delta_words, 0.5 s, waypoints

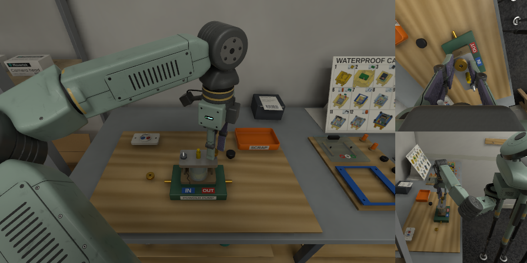R 41 334 345, 0 100 0, -42 0 -91, 30. Base. Head 0 39. Camera 1356, 0 63 78, 100 0 0

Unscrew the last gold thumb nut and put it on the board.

R up 8 cw 68 B500500500
